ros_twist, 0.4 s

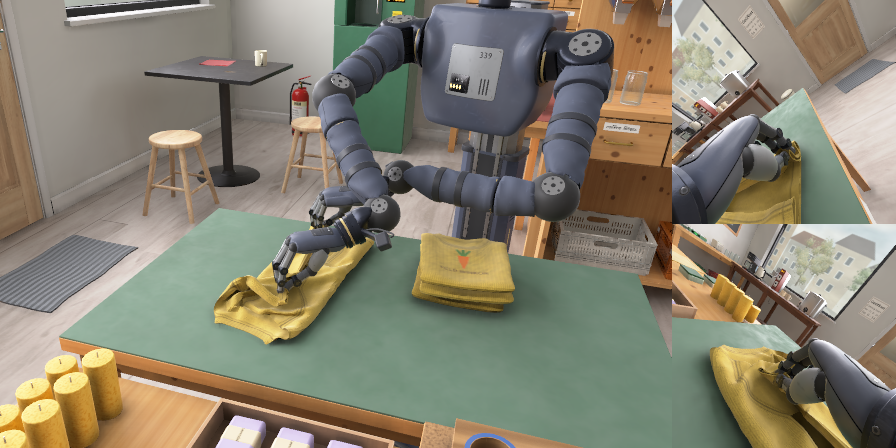R 686 -70 37, 41 -23 -88, 66 -60 46, 0, tips 18 50 120, 23 60 127, 4 51 123, -13 49 122, -28 51 109. L 421 -188 29, 15 -32 -93, -41 84 -36, 0, tips 13 -50 120, 25 -54 125, 4 -57 127, -12 -47 121, -27 -51 109. Base. Camera 1354 509 583, -74 -52 -43, -59 80 3

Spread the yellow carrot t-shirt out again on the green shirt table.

right_twist: {linear: {x: 0.004, y: -0.006, z: -0.005}, angular: {x: -0.04, y: 0.01, z: -0.01}}
right_gripper: {position: 0.000}
right_thumb: {thumb_x: -0.009, thumb_y: -0.076, thumb_z: 0.039}
right_index: {index_x: 0.003, index_y: 0.047, index_z: 0.021}
right_middle: {middle_x: -0.002, middle_y: 0.028, middle_z: 0.012}
right_ring: {ring_x: 0.000, ring_y: 0.019, ring_z: 0.000}
right_little: {little_x: 0.000, little_y: 0.019, little_z: 0.000}
left_twist: {linear: {x: 0.001, y: 0.002, z: -0.002}, angular: {x: -0.10, y: -0.05, z: 0.00}}
left_gripper: {position: 0.000}
left_thumb: {thumb_x: -0.009, thumb_y: 0.073, thumb_z: 0.037}
left_index: {index_x: 0.005, index_y: -0.039, index_z: 0.018}
left_middle: {middle_x: -0.002, middle_y: -0.030, middle_z: 0.009}
left_ring: {ring_x: -0.001, ring_y: -0.023, ring_z: 0.003}
left_little: {little_x: -0.001, little_y: -0.018, little_z: 0.000}
cmd_vel: {linear: {x: 0.000, y: 0.000}, angular: {z: 0.000}}
